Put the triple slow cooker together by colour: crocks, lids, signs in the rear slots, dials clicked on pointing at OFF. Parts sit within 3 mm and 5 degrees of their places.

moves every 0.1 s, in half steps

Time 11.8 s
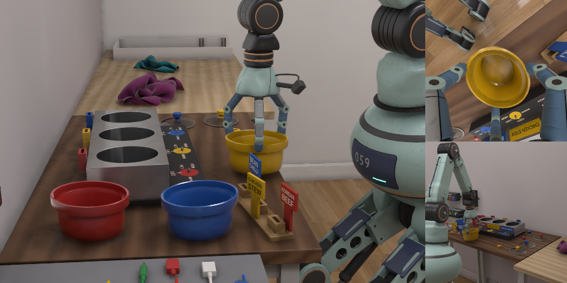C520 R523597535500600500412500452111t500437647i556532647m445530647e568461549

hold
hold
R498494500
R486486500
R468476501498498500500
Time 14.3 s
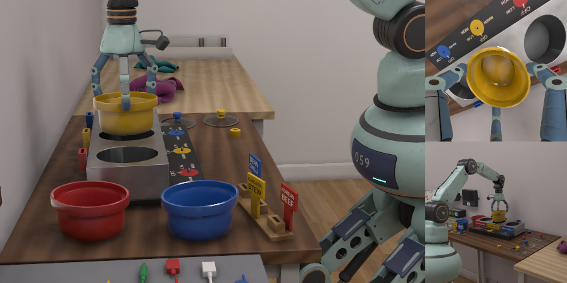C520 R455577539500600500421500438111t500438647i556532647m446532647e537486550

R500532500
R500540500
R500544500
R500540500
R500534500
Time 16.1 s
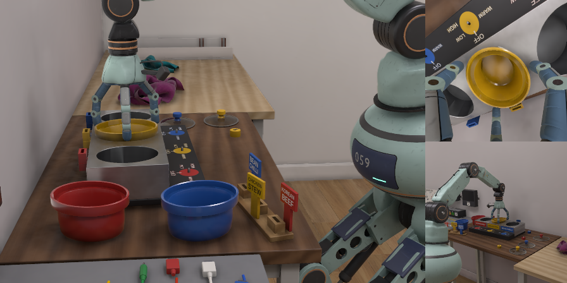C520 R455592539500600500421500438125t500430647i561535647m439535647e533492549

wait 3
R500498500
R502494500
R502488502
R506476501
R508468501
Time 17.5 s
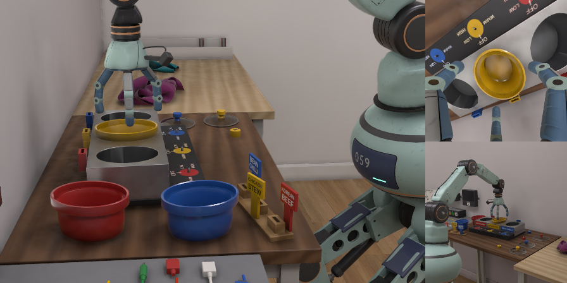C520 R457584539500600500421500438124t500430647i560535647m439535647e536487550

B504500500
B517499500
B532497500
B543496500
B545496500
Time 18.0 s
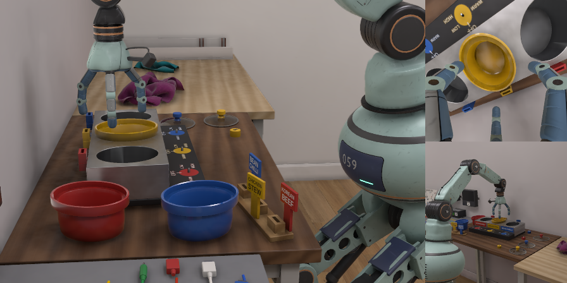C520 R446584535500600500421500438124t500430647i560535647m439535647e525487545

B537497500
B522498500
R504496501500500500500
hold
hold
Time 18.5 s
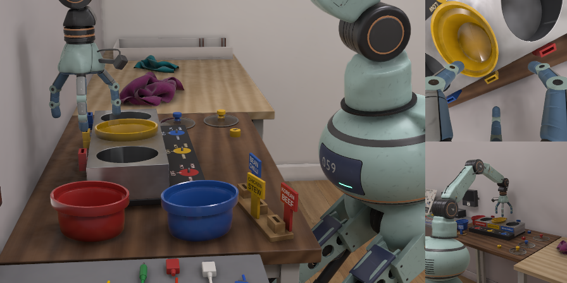C520 R436584531500600500421500438124t500430647i560535647m439535647e515488541

hold
hold
hold
hold
R502500488500502500500t500493500i507504500m494503500
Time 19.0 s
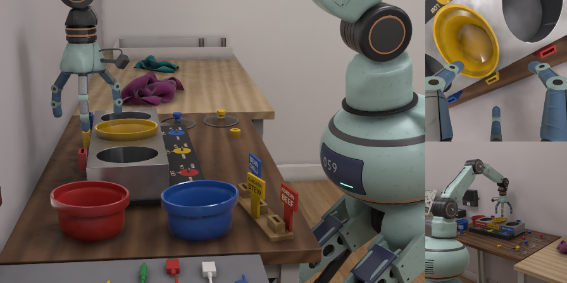C520 R436584531500600500421500438124t500430647i560535647m439535647e515487541

R506500473500504500500
R512500447500508500500
R518500424500514500500
R521500403500518500500
R524502389500520500500
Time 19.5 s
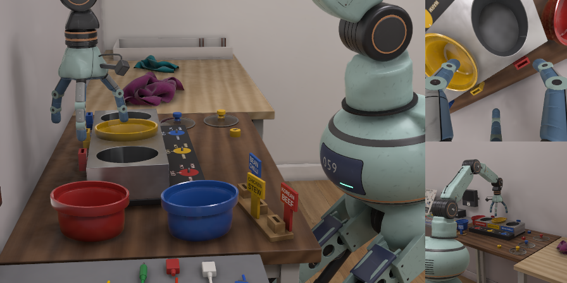C520 R439584515500600500415500447139t500423647i568539647m433539647e517488535

R525508382500520500500
R527512380500520500500
R527518382498520500500
R526524384498520500500
R522524397498518500500
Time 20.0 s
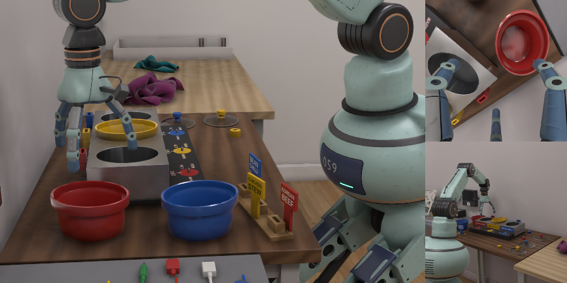C520 R446588483500600500407500464139t500423647i568539647m433539647e518494520

R518520414500514500500
R515514441500510500500
R508510464498506500500
R504504485
hold
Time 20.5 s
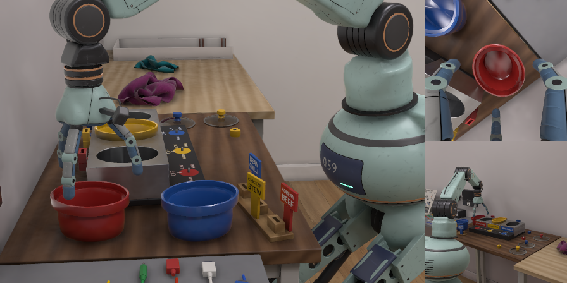C520 R449592469500600500404500472139t500423647i568539647m433539647e518500513

R500500498
hold
R500502500t500505500i496497500m504498500
R500506500
R500514498500502502500i496498500m504498500
R499526496t500502500i496498500m504498500
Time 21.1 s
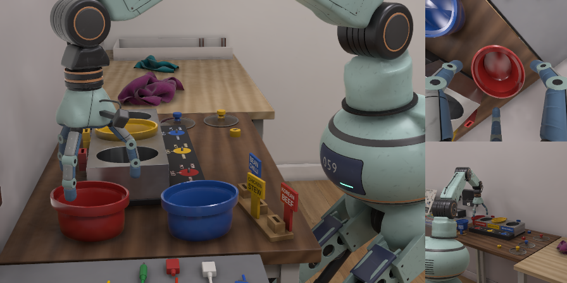C520 R449593468499600500404499472130t500428647i563536647m437536647e518500513

R499534496i496498500m504498500
R498530498500502500500t500502500i496498500m504498500
R500520500t500502500i496498500m504498500
R500510500t500503499i496498500m504498500
Rt500503499i496498500m504497500
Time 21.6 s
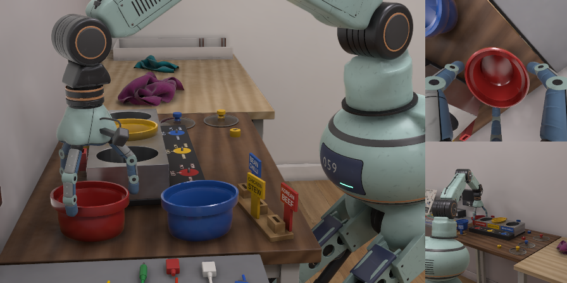C520 R449600468499600500404499473119t500431647i558533647m442534647e517504512

Rt500503500i496498500m499500500
Rt500504500i500499500m499500500
Rt500500501i499499500m502499500
Rt500510501i485492501m516491501
Rt500522501i471483499m530483499
Rt500531498i461477494m539478495
hold
R500498500
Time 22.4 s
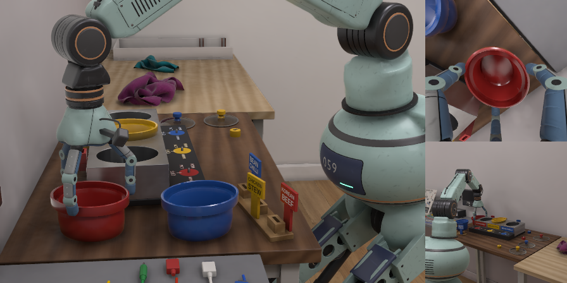C520 R449600468499600500404499473111t500436647i555532647m445531647e517504512

R500490500t500528499
R500476500i462476494m538480495
R500452500m538481495
R502432500
R503414506500498500500
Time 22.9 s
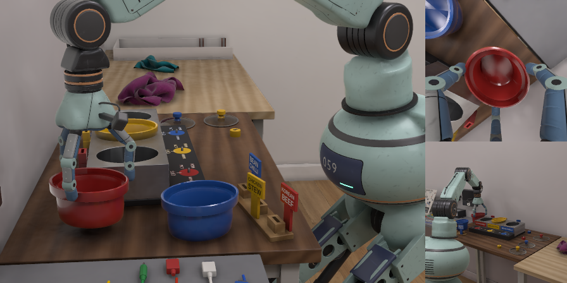C520 R449591468499600500404499473111t500436647i555532647m445531647e518500513

R505408515500494500500
R511420543500488500500
R518438570500480500500
R524460599500472500500
R529480617502466500500
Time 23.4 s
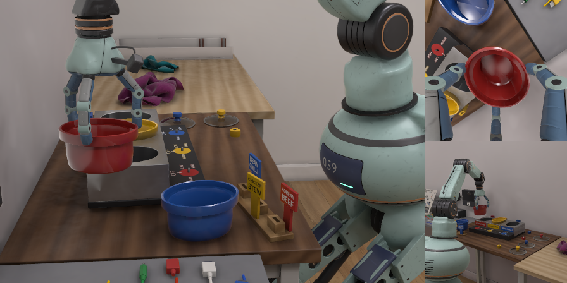C520 R453574482499600500409499459111t500436647i555531647m446531647e526483523

R531496614502466500500
R527504601502470498500
R520506572502480498500
R511504543500488500500
R505500519
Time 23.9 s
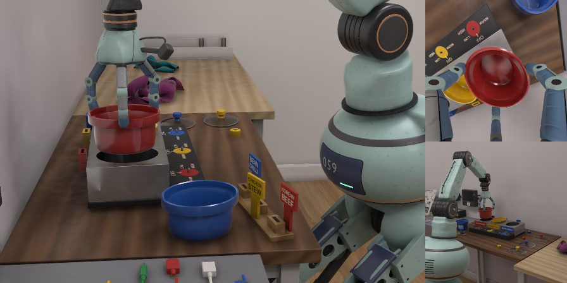C520 R459575505499600500421499439111t500436647i555531647m445531647e532473533

hold
hold
R500498500
Rm538482495
R500502502
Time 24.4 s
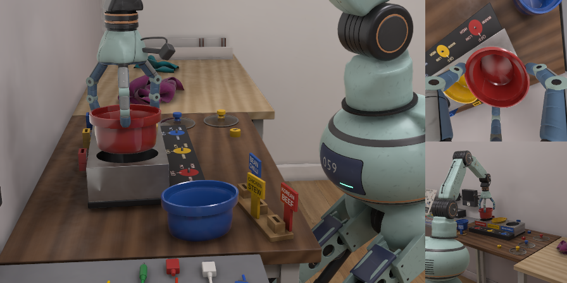C520 R459575506499600500421499439111t500436647i555531647m446531647e532473533

R500510502
R501522504
R501532504500502500500
R502540502
R502544502
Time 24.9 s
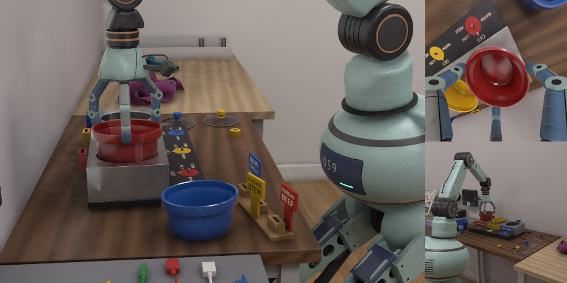C520 R459584506499600500420499439111t500436647i556531647m446531647e530475533

R500542500
R500536500
R502524500
R502514500
hold
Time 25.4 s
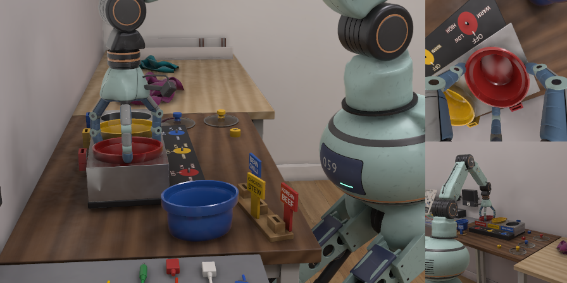C520 R459592506499600500420499439111t500436647i556531647m446531647e526479531

hold
R500502500t501520500i471482498m529486498
R500500500t500507501i490494501m510495501
Rt500499500i501501500m499501500
Rt500497500i503502500m497502500
Rt500496500i504502500m496502500
Rt500490500i512507500m488507500
Rt500490500i509506500m490506500
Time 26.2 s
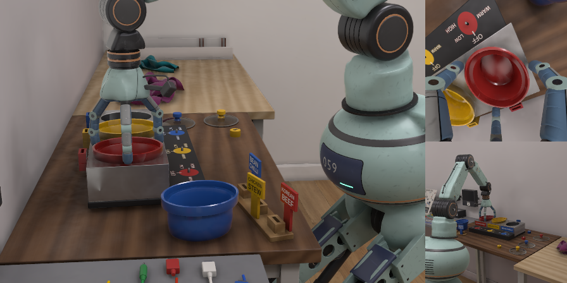C520 R459592506499600500420499439131t500427647i565537647m437536647e526479531

hold
Ri500501500
hold
hold
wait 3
R500498500
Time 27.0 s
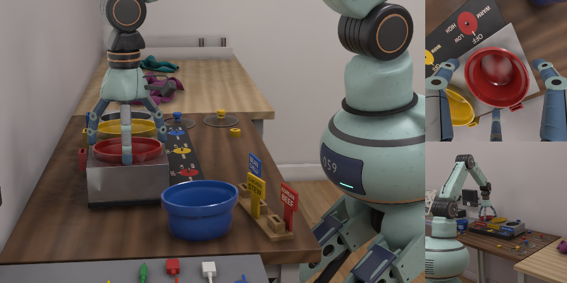C520 R459592506499600500420499439140t500422647i567539647m433539647e526479531

R502492498
R507482493500504500500
R524468474500516500500
R545458452500528500500
R565464426500540500500
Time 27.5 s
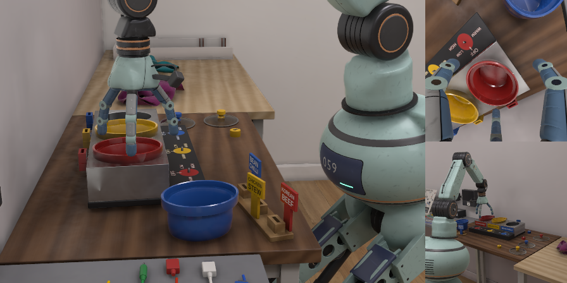C520 R466584499499600500412499452140t500422647i567539647m433539647e531475530

R580480408500550498500
R587500401500556498500
R589518400500556498500
R584532407500552498500
R574540419500548498500
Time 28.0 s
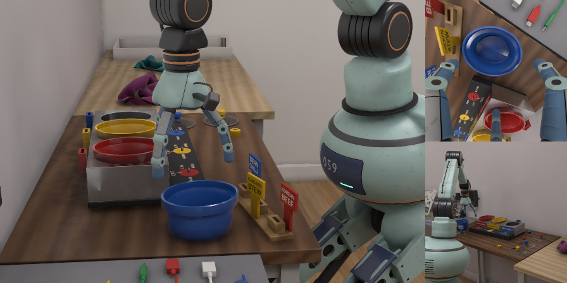C520 R489588473499600501400499500140t500422647i567539647m433539647e540473521

R553534441498536500500
R533522464498522500500
R516512485
hold
R500500500
hold
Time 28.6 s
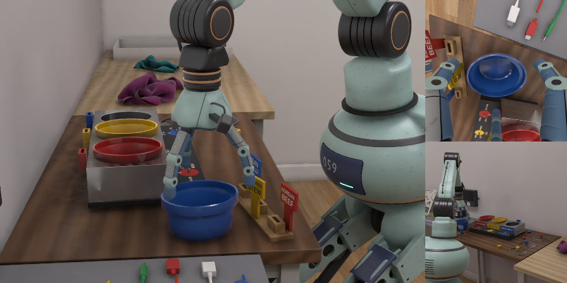C520 R495592466499600500401499514140t500422647i567539647m433539647e541475516

Rt500505500i496498500m504498500
R498506500
R498514500i496498500
R498526498500498498500t500502500i497498500m503498500
R500534498t500502500i497498500m503498500
R500530498i497498500m503498500
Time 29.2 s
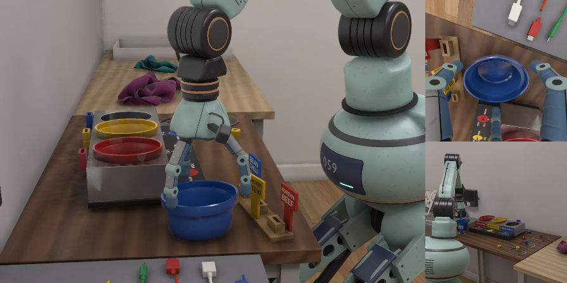C520 R495597466500600500401500513127t500428647i561536647m438536647e539477514

R500518500t500503500i497498500m503498500
R500508500t500503500i497498500m503498500
Rt500503500i497498500m503498500
Rt500503500i496498500m503498500
R500500500t500503500i496498500m503498500
Ri496498500m499501500
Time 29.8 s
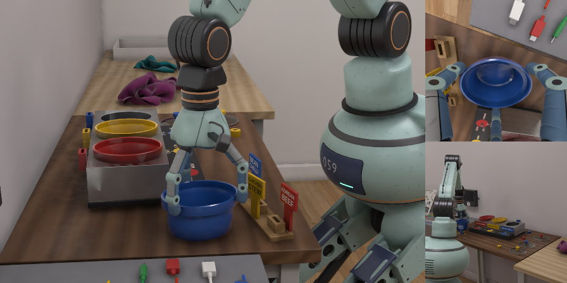C520 R495600466500600500401500513116t500433647i556533647m443533647e538479513

Rt500499500i499499500m501500500
Rt500510501i486492501m515491501
Rt500522500i472483499m530483499
Rt500530499i462478495m539478496
Rm538478495
R500490502
R500478500i463481494
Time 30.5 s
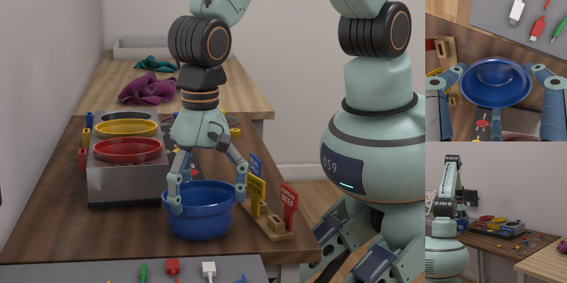C520 R495599466500600500401500513111t500436647i554530647m444532647e538478513

R500456500
R498434502
R491414518
R483408535500502500500
R472410561500504500500
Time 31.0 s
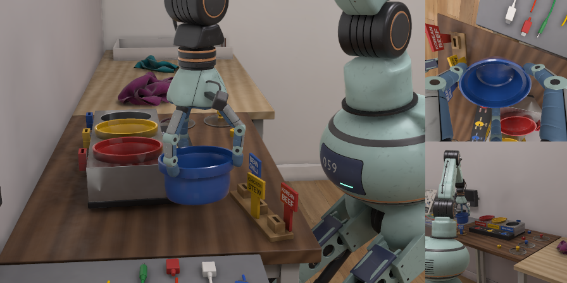C520 R493582469500600500401500513111t500436647i554530647m444532647e543470521

R463422585500506500500i463482494m538478495
R454440603502508500500
R451458609502510500500
R448478614502510500500
R448490616502508500500
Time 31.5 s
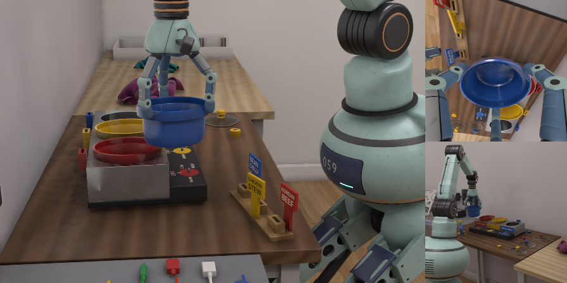C520 R481569496500600500402500520111t500436647i553530647m444532647e547463535

R448496616502508502500
R450498614500508502500
R450498614500508502500
R448498614502508500500
R448498614502510500500i463483494
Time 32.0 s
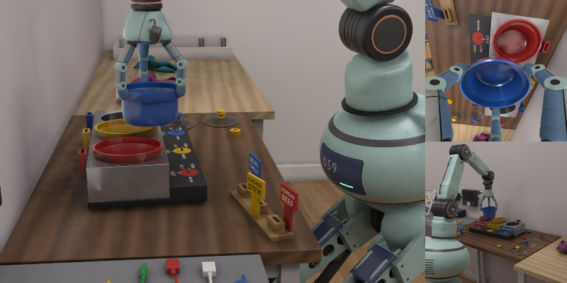C520 R468568528500600499404501527111t500436647i553530647m444532647e542464543

R448498616502510502500
R450498616502508502500
R452504613502508500500
R454516603502508500500
R461526585502506502500
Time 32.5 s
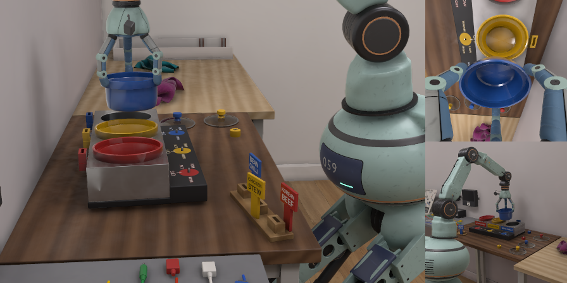C520 R455570558501600499406501535111t500436647i553531647m444532647e532469552

R471526559502504502500
R484518537502504502500
R493508517
hold
hold
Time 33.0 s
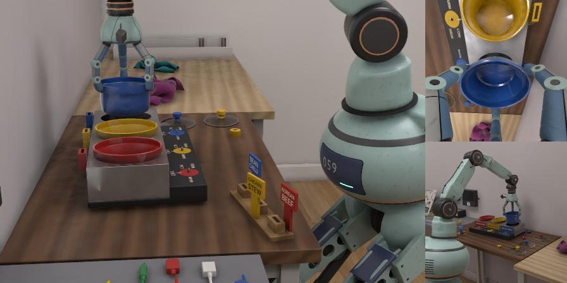C520 R450575568500600500407500538111t500436647i553531647m444532647e527473555

hold
hold
R502502498500498500500
R502510498
R500522498500496500500
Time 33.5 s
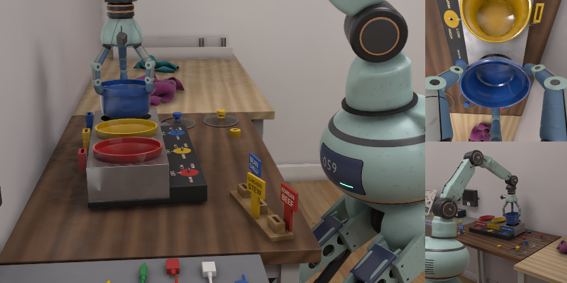C520 R450577567500600500407500537111t500436647i553531647m444532647e526474555

R500532500
R502538500
R502542500
R500540500
R500536500
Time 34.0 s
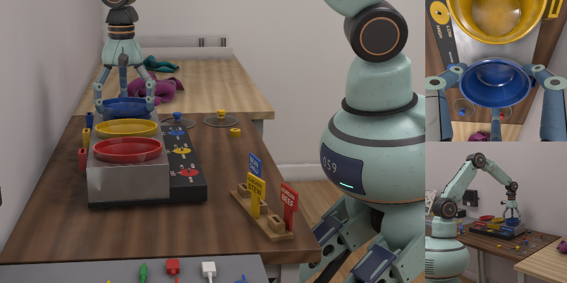C520 R450589567500600500407500536111t500436647i553531647m444532647e522478556

R502524500
R502512500
hold
R500498500
R500498500
hold
R500500500t499520500i472487498m530484499
Rt500507500i490496500m510495501
Rt500499500i501501500m499501500
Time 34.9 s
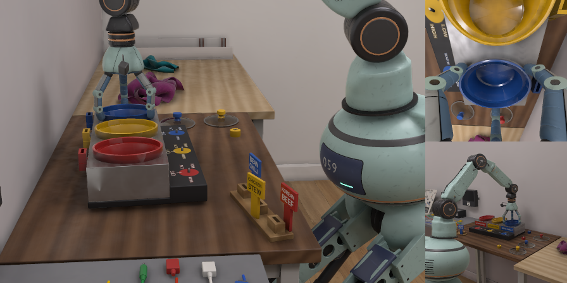C520 R450592567500600500407500536113t500435647i554531647m442533647e520479556

Rt500497500i503502500m497501500
Rt500495500i504502500m496502500
Rt500495500i506503500m496503500
hold
Rt500499500m501500500
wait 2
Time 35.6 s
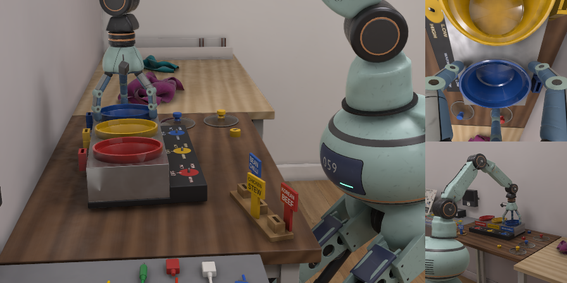C520 R450592567500600500407500536124t500429647i561535647m440535647e520479556

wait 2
R500498500
R500494500
R500488500
R500476500
R500468500
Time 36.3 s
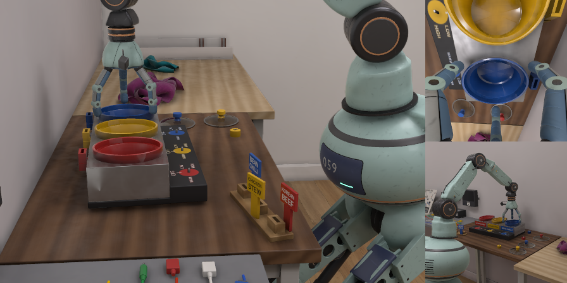C520 R450588567500600500407500536124t500430647i561535647m440535647e522478555

R500470500
R500480500
hold
hold
hold
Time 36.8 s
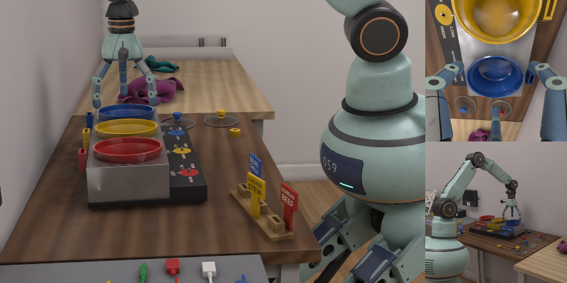C520 R450584567500600500407500536124t500430647i561535647m440535647e523476555

R496492515t500512500i491495500m510495500
R489488534
R480494564500502500500t500510499i491495499m510495499
R474504591500504500500t500505499i491495499m510494499
R468520613500506500500t500503500i490494500m510494500
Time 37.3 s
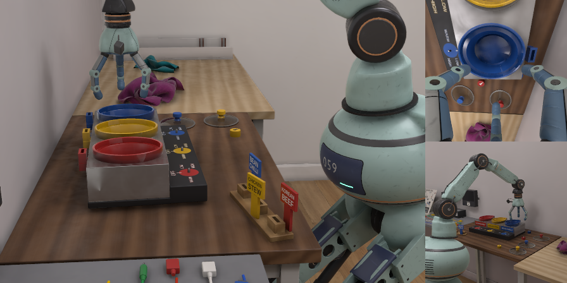C520 R446584583500600500407500537097t500442647i549528646m453527646e521479561

R465536621t500504500i489494500m511493500
R464552624500504500500t500506500i489494500m511494500
R467558617502506502500t500508500i490494500m510494500
R469560608502506502500t500509500i490494500m510494500
R472556598t500510500i490494500m510494500
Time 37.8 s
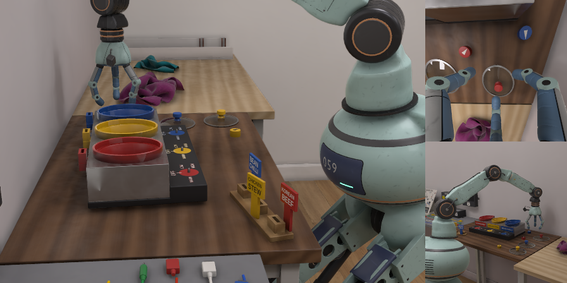C520 R437598615501600500409501542067t500452647i534520647m468519646e509498579

R478544575502502502500t500512500i490494500m509495500
R487526545502502502500t500512500i496497500m504498500
R493510519t500512500i496498500m503498500
Rt500502499i496498499m504498499
R500502500t500508497i486492495m513492495
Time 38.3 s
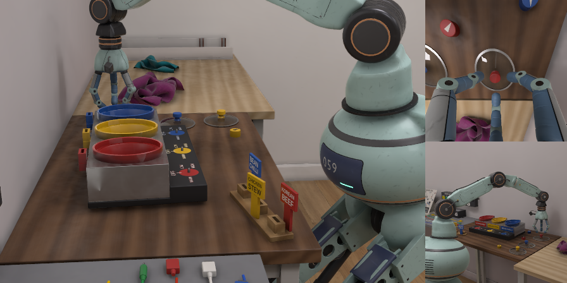C520 R435603624500600500409500542045t500466646i525515646m476514646e506508586

Rt500504499i496498499m503498499
Rt500512497i489494496m510494496
Rt500498501i504502502m495503502
R500502500t500502500i496498500m504498500
R500508500t500500502i501501503m499501503
